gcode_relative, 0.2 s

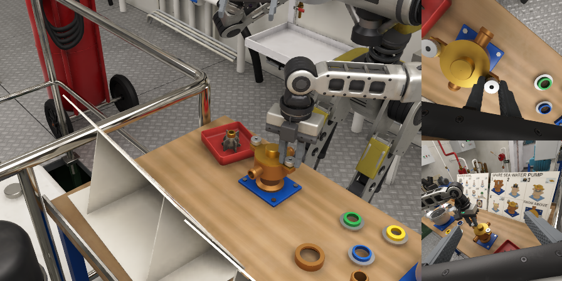R 423 -97 339, 73 61 -29, 64 -77 -1, 110. L 531 179 113, 0 0 -100, -39 92 0, 25. Base. Camera 1190 721 777, -50 -63 -59, -78 63 -1

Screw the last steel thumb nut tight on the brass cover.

T2 G91 G1 X0.7 Y-1.0 Z-0.1 A0.0 B0.0 C-23.9 S0.3
